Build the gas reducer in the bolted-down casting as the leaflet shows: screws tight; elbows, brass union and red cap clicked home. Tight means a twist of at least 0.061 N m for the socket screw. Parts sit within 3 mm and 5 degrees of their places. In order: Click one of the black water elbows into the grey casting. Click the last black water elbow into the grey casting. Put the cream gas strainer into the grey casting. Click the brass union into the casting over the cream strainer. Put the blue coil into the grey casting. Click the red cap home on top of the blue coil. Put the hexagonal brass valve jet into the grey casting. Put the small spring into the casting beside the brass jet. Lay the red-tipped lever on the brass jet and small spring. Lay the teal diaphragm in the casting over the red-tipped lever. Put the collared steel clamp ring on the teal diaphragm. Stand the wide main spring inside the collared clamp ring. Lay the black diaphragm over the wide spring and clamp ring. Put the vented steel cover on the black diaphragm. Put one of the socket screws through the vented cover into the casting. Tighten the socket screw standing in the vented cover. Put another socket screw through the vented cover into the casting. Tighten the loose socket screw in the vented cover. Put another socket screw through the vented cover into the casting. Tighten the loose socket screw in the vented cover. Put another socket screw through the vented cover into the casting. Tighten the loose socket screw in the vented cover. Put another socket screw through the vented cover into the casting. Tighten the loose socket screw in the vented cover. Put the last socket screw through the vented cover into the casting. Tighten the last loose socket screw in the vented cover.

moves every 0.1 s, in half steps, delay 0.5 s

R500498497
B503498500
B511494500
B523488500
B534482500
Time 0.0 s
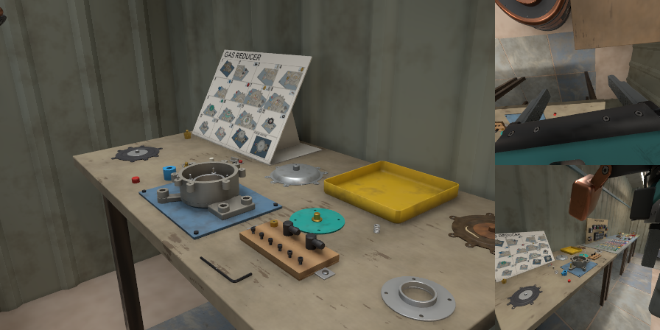C520 R327528484500600500433500574110

B544477500
B552473500
B557470500
B560469500
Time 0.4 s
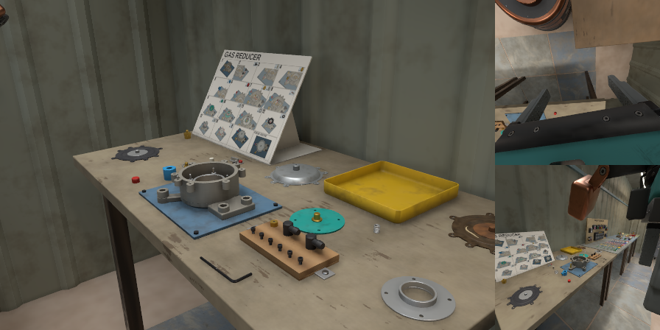C520 R330528484500600500433500574110

B560469500
B560470502
B555471499
B548474498
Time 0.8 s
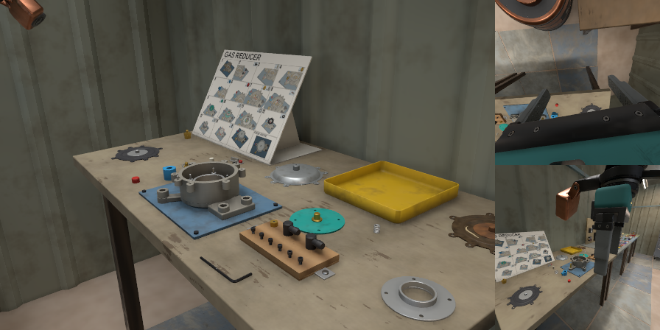C520 R350528490500600500433500574110

B538481500
B526487500
B514492499
hold
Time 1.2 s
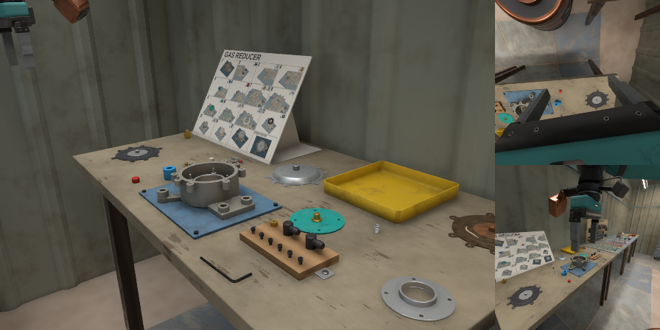C520 R376525494500600501433500574110

hold
hold
hold
hold
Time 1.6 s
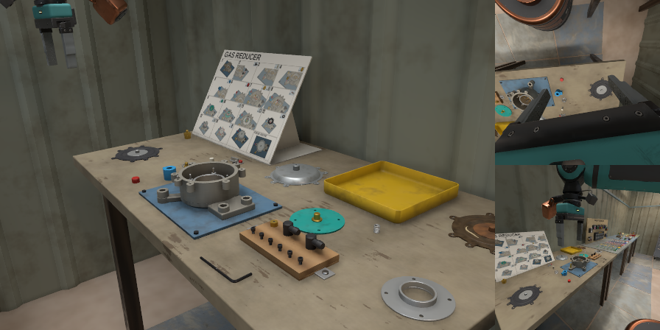C520 R392527500500600500433500574110

hold
hold
E503506
E514527
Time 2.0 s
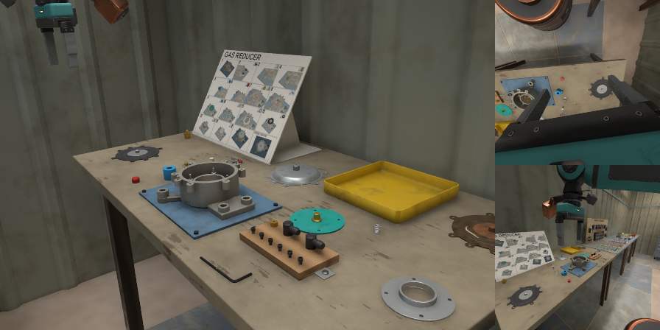C520 R392527500500600500433500574110

E530559
E549594
E564623
E573640
E573643
E566629
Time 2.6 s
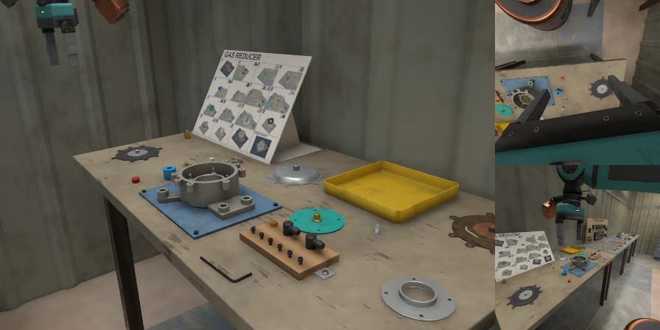C520 R393527500500600500433500574110

E552602
E534565
hold
hold
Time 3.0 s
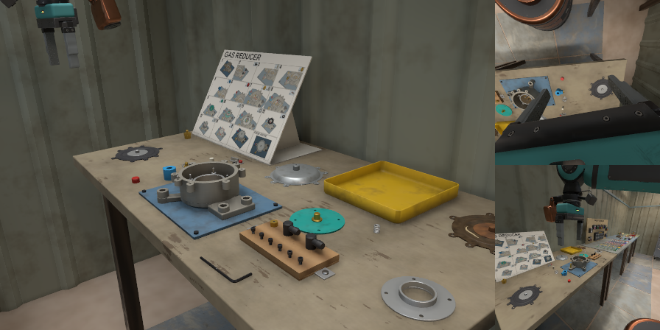C520 R393527500500600500433500574110

hold
hold
hold
hold
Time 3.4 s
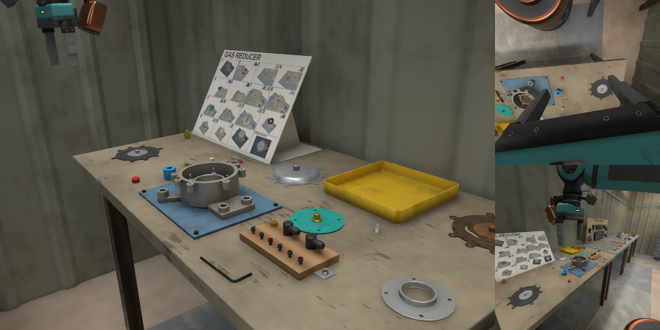C520 R393527500500600500433500574110

R510498495500498500500
R522498488500494500500
R545508471500486500500
R570526453500476500500
R598546433500466500500
R620560416500460500460
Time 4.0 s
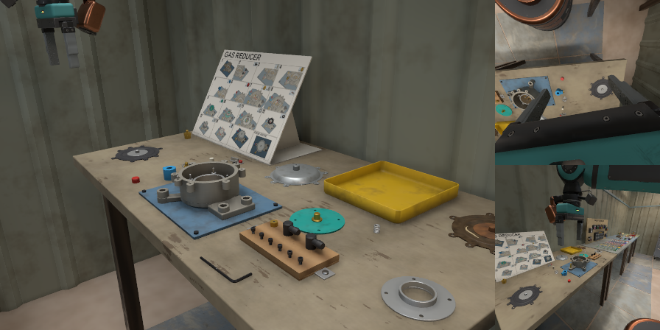C520 R393527500500600500433500574110

R633568408500456500460
R639572405500454500460
R642574403500452500460
R641574401499452498466
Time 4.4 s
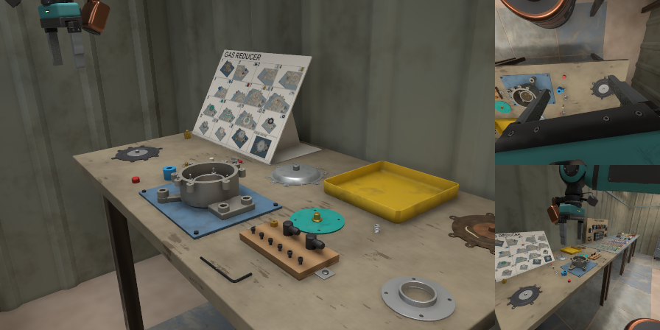C520 R398528497500600500428500570110

R642574400499452498500
R642574401499452498500
R643572402499452498500
R641572401499452498500
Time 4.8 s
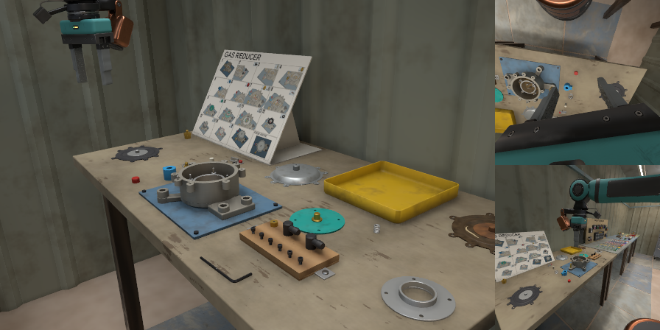C520 R416537484500600500415500552066

R641572401498452499500
R642574401498452500500
R643574401498452500500
R644574401500452500500
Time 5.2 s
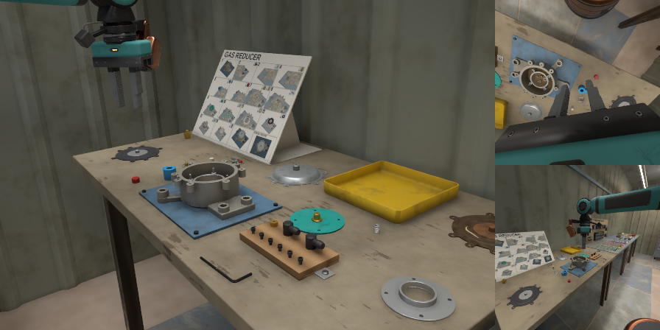C520 R438548469500600500404499529032

R643572402500452498500
R644574401500452498500
R643574401498452498500
R643574403498452500500
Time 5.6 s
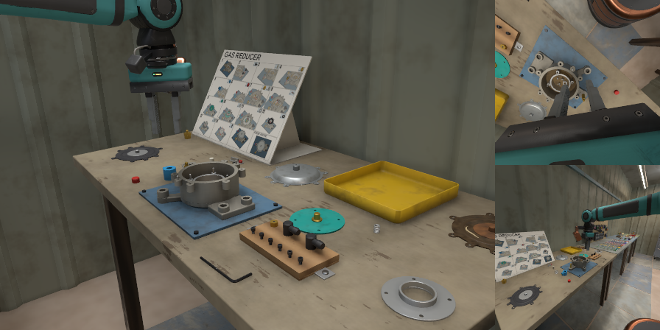C520 R459558454500600500400500504032

R636572406498454499500
R628566412498456499500
R606556428500464500500
R582544445500472500500
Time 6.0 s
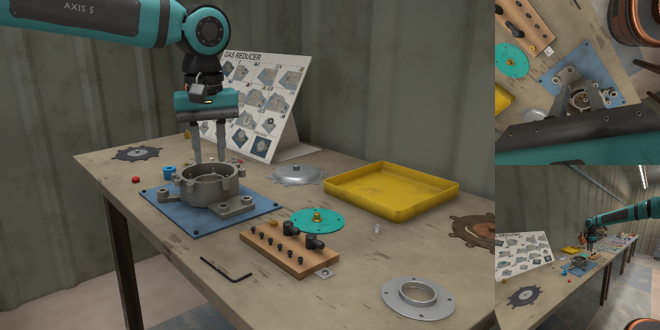C520 R480569438499600501402500478032

R552530465
R531522481498490499500
R514514493
hold
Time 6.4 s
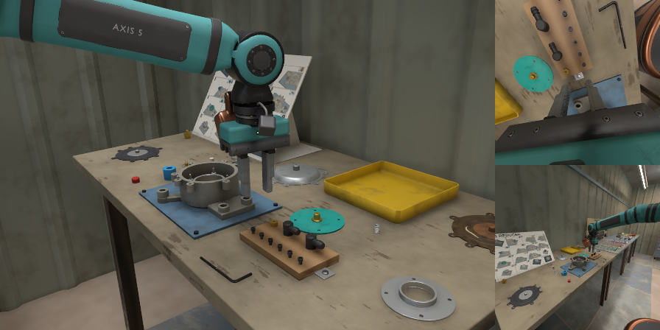C520 R501580424499600500411499455032

hold
hold
hold
hold
